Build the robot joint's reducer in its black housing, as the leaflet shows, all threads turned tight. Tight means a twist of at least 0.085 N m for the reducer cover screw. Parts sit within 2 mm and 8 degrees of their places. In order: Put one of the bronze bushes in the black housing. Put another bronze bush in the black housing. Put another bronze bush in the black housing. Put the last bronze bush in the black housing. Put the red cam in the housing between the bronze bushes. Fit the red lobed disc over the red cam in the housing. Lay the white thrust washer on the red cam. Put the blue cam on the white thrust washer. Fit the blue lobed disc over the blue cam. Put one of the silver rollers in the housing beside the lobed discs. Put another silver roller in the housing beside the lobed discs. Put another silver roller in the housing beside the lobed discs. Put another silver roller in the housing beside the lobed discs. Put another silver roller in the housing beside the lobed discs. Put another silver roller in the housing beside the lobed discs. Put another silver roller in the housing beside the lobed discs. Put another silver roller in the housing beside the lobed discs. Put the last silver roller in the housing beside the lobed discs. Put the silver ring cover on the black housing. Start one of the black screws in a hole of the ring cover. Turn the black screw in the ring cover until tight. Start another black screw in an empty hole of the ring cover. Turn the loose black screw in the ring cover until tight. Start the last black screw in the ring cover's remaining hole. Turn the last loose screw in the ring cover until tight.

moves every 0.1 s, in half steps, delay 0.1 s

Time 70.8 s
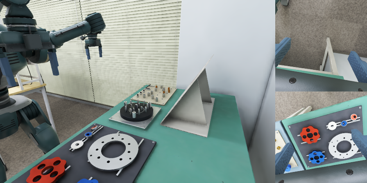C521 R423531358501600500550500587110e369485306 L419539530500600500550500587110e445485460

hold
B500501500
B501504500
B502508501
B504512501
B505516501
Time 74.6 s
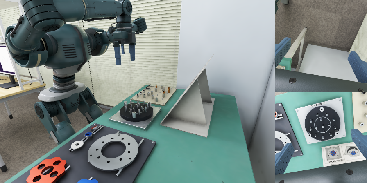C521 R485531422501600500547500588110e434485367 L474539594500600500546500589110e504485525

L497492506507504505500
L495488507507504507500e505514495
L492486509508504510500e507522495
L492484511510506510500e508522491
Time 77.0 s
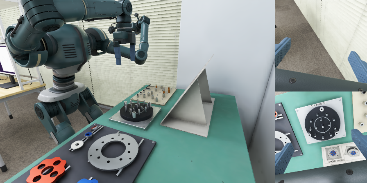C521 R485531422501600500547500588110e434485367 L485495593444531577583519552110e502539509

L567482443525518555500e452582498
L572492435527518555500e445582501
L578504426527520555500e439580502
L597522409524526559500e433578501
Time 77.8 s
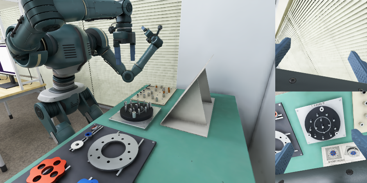C521 R485531422501600500547500588110e434485367 L523497559483469593569564534110e480569506

L611558328489562527500e486504461
L593560313491562529500e486500461
L575562300495562532500e486500463
L558556297504562533500e489500472
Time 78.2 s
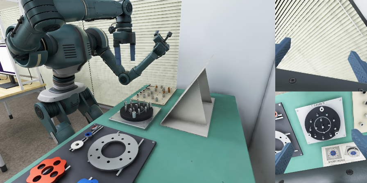C521 R485531422501600500547500588110e434485368 L546509524530476592562578500110e476570498

L545530309525562531500e498502500
L539490336559560520500e513502545
L533462368588554509500e525500588
L520462384602550499500e531496613
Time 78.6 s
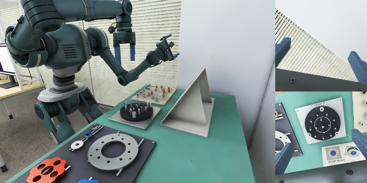C521 R485531422501600500547500588110e434485367 L555517488566476571543590490110e476570498

L504484385606546496500e528488621
L486520380611542495500e524478622
L471558383612540495500e518468621
L457598395612540495500e511460622
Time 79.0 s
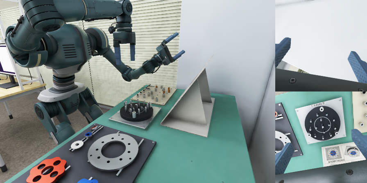C521 R485531422501600500547500588110e434485367 L558512463582444514547579539110e481568521

L445628419609540492500e508452617
L439636455604538486500e503444614
L452590498582528472500
L477516528546516459500
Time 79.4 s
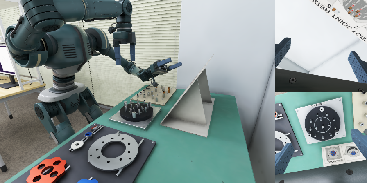C521 R485531422501600500547500588110e434486367 L548534443574456449565531569110e482560545

L496460536518508454500e501464541
L498442532508506455500e501474527
L493444527506508456500e500480522
L488450524507510459500e501480518
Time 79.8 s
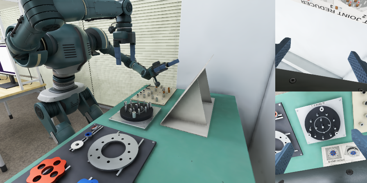C521 R485531422501600500547500588110e434485367 L543536448554455429574486565110e482551555

L484460522511510459500e499480518
L481472517515512460500e499480518
L482484513519512463500e501480518
L484492511522512465500e501478518
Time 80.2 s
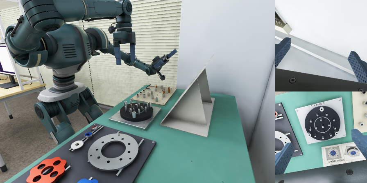C521 R485531422501600500547500588110e434485367 L539527453534448422571460558110e482547559

L482498509524512468500e499480516
L479504504526512470500e500482512
L472512497526516468500e505482507
L464514488526520466500e512482500
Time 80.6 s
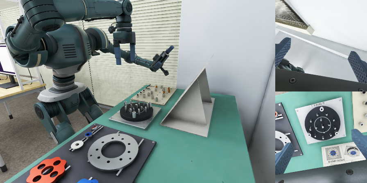C521 R485531422501600500547500588110e434485367 L536526455517454413564438545110e482543563

L450518475527526464500e518484491
L435522464527532462500e523484484
L427530463527538460500e528482477
L429540467529540460500
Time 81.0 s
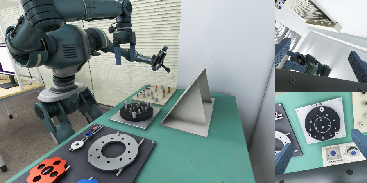C521 R485531422501600500547500588110e434485367 L526530450489473404549415519110e485540561

L435548477531538461500
L444554484535536461500
L456558494537532464500
L469560503538530466500
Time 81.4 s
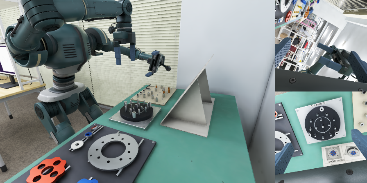C521 R485531422501600500547500588110e434485367 L513538445462497408527404492110e491535556

L480562511540526466500
L493560517540524466500
L502558525540520466500
L513554531540516466500
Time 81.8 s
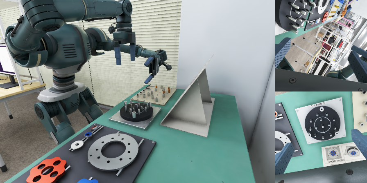C521 R485531422501600500547500588110e434485367 L507553447447537424495409459110e496530552

L522550534540514468500
L530542536540512470500
L536536539540508470500e515464486
L538528541538504470500
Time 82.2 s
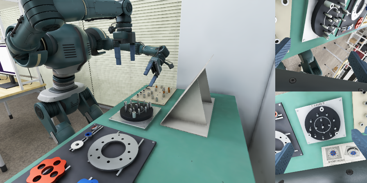C521 R485531422501600500547500588110e434485367 L512563453453568444470428437110e499525548

L541520542535502472500
L544514540533502475500
L546510538531502475500
L544506538526500476500
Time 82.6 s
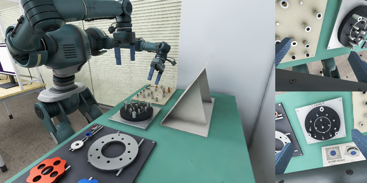C521 R485531422501600500547500588110e434485367 L520568462467588465456454423110e501519546

L543500536526498478500e505474493
L541496535524496480500e505474493
L537494531522498479500e503478496
L534494528519498483500e503484494
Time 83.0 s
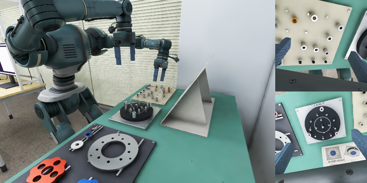C521 R485531422501600500547500588110e434485367 L529568469483597482452476416110e502514545

L530492526517496485500e503484494
L526490523515496486500
L521492518512498488500
L518492513510498492500
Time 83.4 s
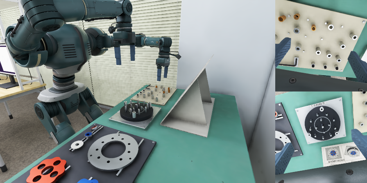C521 R485531422501600500547500588110e434485367 L536567475494600495452492413110e503511544

L514496513507498493500
L509496508
L503498505
L502498500500500498500
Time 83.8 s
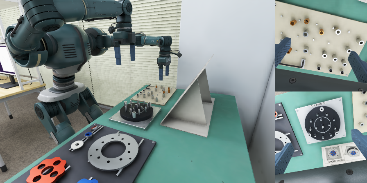C521 R485531422501600500547500588110e434485367 L539566477499600500453500412110e503510543

hold
hold
hold
R491510492500516500492 L500508500500500500492
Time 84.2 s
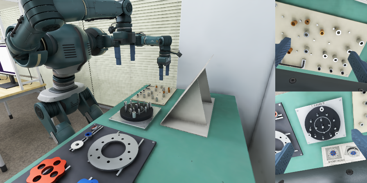C521 R485531422501600500547500588110e434485367 L539565477500600500453500412110e503510543

R483520483500534500476 L500514500500500500475
R470532473500554500500 L500522500
R463540465500568500473 L500528500500500500468
R458546460500576502500 L500532502
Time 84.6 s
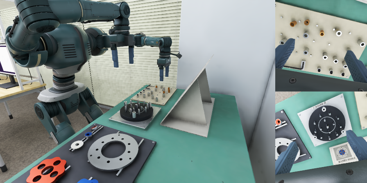C521 R483534420501600500560500580092e431486364 L539567477500600500453500412096e503511543

R458548460500578502475 L500532500500500500469
R456548460500580500500 L500532500
R456548460500580500481e454510462 L500532502500500500474
R455550458500574500500e448510461 L500528500
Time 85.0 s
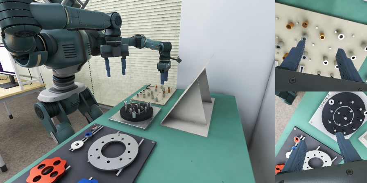C521 R473545411501600500595500530053e422489355 L539575478500600500453500412055e503513543

R453554455501574496500 L500526500500500502488
R455554454503582482500 L500518500
R460552452504594466500 L500510500500500500500
R462550453503600458500 L498504500
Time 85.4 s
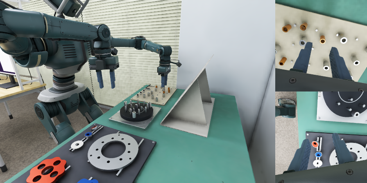C521 R464556402506600500597494475042e410493346 L539580478499600500453499412034e503515543

R462550453503598460500 L498502500
R460554448503594462500
R457558446502584466500
R461562457500558476500
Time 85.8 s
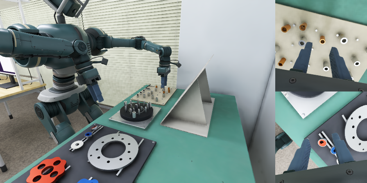C521 R455567392532594489553473419042e392501339 L539581478500600500453500412034e503515543

R471566469500534486500e467540492
R485556481499516494500e487526496
R493538491
R498518498
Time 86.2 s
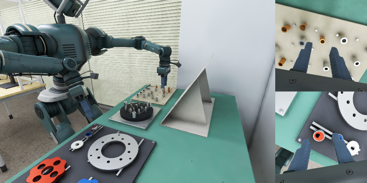C521 R449579385539590480523469408042e385510337 L539581478500600500453500412034e503516543

hold
hold
hold
L514506511500500500496
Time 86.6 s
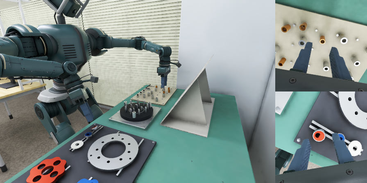C521 R449582384538590479523469408042e385511337 L539581478500600500453500412034e503516543

L527512519500500500490
L538516527e500496500
L540518529e503498494
L534514524
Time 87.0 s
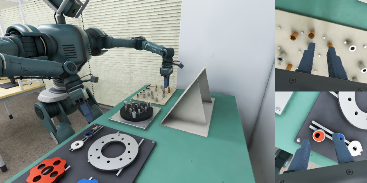C521 R449581384538590479523469408042e385511337 L545583482499600500453500412024e503516543

L524510516
hold
L504500501500500498497
hold
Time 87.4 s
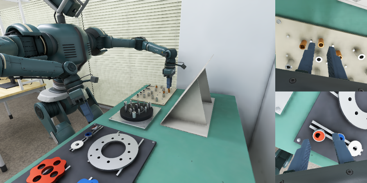C521 R449582384538590479523469408042e385510337 L549585484499600500453500412024e503516542

hold
hold
hold
hold
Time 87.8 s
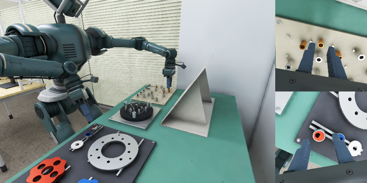C521 R449582384538590479523469408042e385510337 L549585484500600500453500412021e503516542

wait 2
L500510502
L502522502
L502530500
L500528498
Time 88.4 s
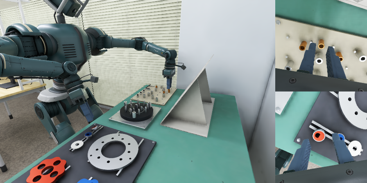C521 R449581384538590479523469408042e385510337 L549587485500600500453500412021e503517542

L498520500
hold
L500502500
L500500500500500500479
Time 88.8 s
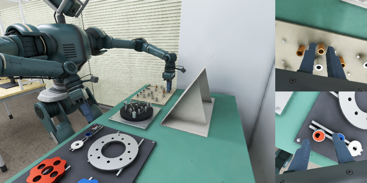C521 R449581384538590479523469408042e385510337 L549591485500600500453500412021e503519542

hold
hold
hold
hold
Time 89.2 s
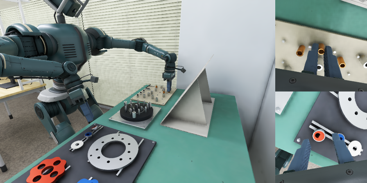C521 R449582384538590479523469408042e385510337 L549591485500600500453500412012e503519542

hold
L500480500
L500456498
L492430488
L478422474
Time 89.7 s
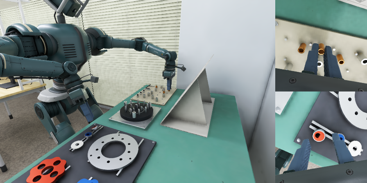C521 R449582384538590479523469408042e385510337 L549588485500600500453500412011e503517542

L460440450
L441470429
L433494417
L431498415
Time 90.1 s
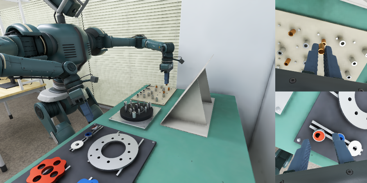C521 R449581384538590479523469408042e385510337 L541575475500600500453500412011e504513540

L430500415
L431500417e512500445
L431502415e511498439
L431502415e509496435
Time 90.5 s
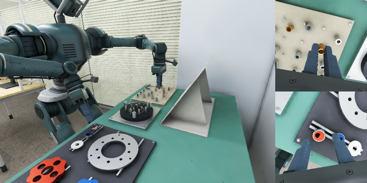C521 R449581384538590479523469408042e385510337 L527575458500600500453500412011e507514530

L430502415e506504428
L431498417e502504427
L429498417
L433500417
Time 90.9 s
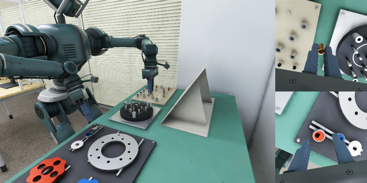C521 R449582384538590479523469408042e385510337 L514575442500600500453500412011e508514515

L440500425
L450502439
L466508460
L481512479
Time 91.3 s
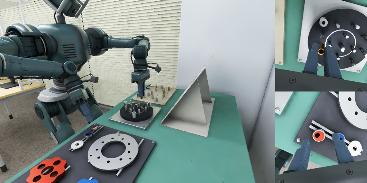C521 R449582384538590479523469408042e385510337 L501575426500600501453500412011e506515499

L493510493
L498504498
hold
hold
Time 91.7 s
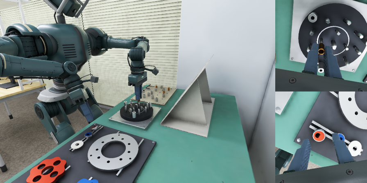C521 R449582384538590479523469408042e385510337 L497577422500600500453500412011e505516496

L500502500
L500506500
L500510502
L500512502
L500512500
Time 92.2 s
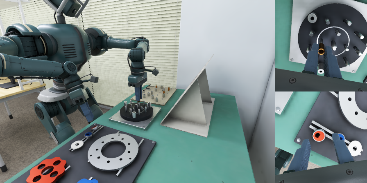C521 R449582384538590479523469408042e385510337 L497578422500600500453500412011e505516496

L500512500
L500512500
L500512500
L500512500
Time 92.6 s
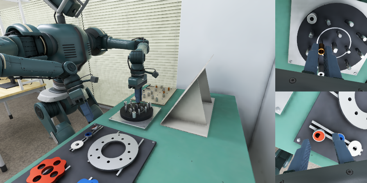C521 R449581384538590479523469408042e385510337 L497580422500600500453500412011e505518496

L500512500
L500512500
L500512500
L500512500
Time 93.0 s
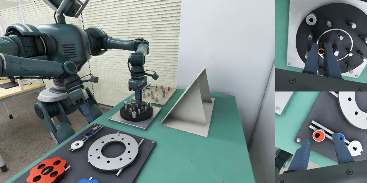C521 R449581384538590479523469408042e385510337 L497583422500600500453500412011e505519496

L500512500
L500510500
hold
hold
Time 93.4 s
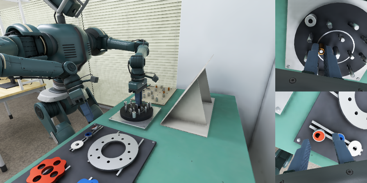C521 R449581384538590479523469408042e385510337 L497585422500600500453500412011e505520496

L500502500500500500510
L500502500500500500507
hold
L500484500
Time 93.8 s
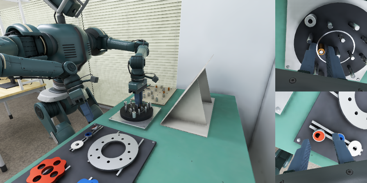C521 R449582384538590479523469408042e385510337 L497586422500600500453500412018e505520496

L500462500
L517452519
L538460551
L557476579
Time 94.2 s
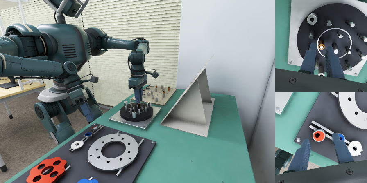C521 R449582384538590479523469408042e385510337 L497581422500600500453500412018e506517498

L566488589
L567498591
L567500591500500502503
L569502593
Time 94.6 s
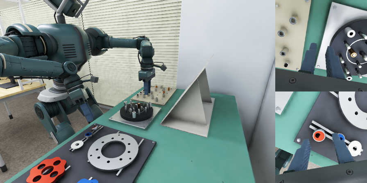C521 R449582384538590479523469408042e385510337 L511576441500600500453500412018e508515515

L569500595
L569500593e487490573
L569500593e484490568
L569500593e484494560
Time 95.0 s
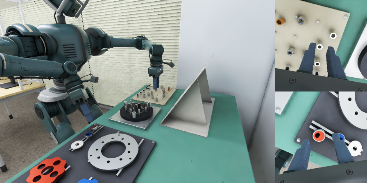C521 R449581384538590479523469408042e385510337 L523576458499600499453499412021e506514532

L569500595e482498556
L569502593e484498546
L569500593e485498538
L561512582e487500530
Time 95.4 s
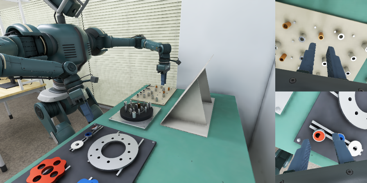C521 R449582384538590479523469408042e385510337 L540577479499600499453499412021e503513544

L548532565
L531542542
L515536521
L503522505
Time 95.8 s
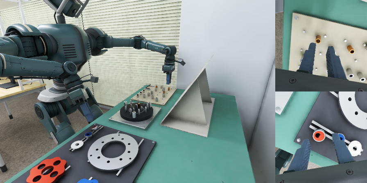C521 R449582384538590479523469408042e385510337 L550582493499600499453499412021e501515548

L500512500
hold
L500500500
hold
